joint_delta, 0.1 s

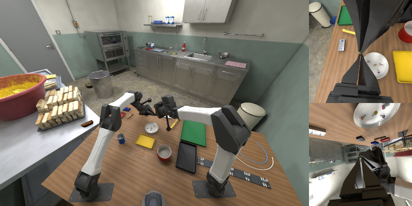R joints 32 11 112 -1 86 -4, 473 -34 967, 68 51 -53, -61 79 -2, 6. L joints 19 59 41 74 41 79, 486 -16 955, -19 -74 -65, -87 43 -24, 4. Camera -74 -2 1508, 79 -2 -62, -2 -100 0

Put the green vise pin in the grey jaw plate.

R500500500500500500494 L500500501499500501513
